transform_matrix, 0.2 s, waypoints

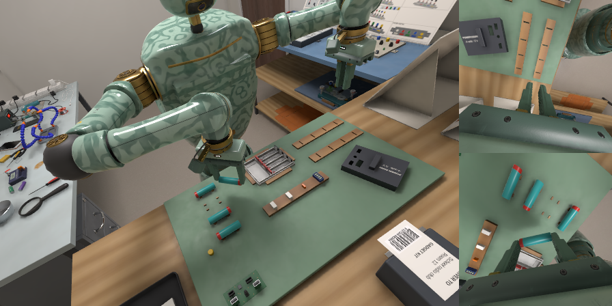R 450 -135 89, -1 -1 -100, -73 -68 1, 63. L 432 279 180, 0 -1 -100, -100 0 0, 14. Base. Camera 822 -239 533, -69 23 -68, 48 86 -20
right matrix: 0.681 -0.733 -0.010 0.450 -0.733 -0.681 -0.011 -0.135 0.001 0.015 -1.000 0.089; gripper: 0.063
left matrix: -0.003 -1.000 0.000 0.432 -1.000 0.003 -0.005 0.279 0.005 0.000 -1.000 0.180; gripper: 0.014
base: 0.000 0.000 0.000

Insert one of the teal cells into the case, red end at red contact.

right matrix: 0.397 -0.918 -0.005 0.450 -0.918 -0.397 -0.008 -0.114 0.005 0.008 -1.000 0.088; gripper: 0.053
left matrix: -0.003 -1.000 0.000 0.432 -1.000 0.003 -0.006 0.279 0.006 0.000 -1.000 0.180
